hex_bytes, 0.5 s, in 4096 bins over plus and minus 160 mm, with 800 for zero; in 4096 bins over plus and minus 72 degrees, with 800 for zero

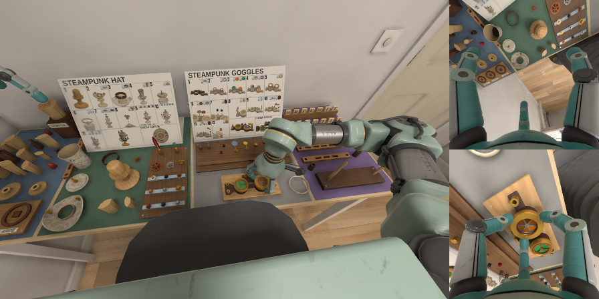R 142 534 275, 0 100 0, -78 0 -63, 51, tips 0 -29 146, 32 19 146, -30 18 146. L -473 203 288, 0 100 0, 99 0 14, 142, tips 0 82 147, 71 -41 147, -71 -41 147. Base. Head -8 52. Camera 1387, 0 79 61, 100 0 0

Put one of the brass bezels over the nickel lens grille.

8328048048017FEC8EBE2800800800800800800806810800800800800800800800000800800800800800800800800800800800800800800
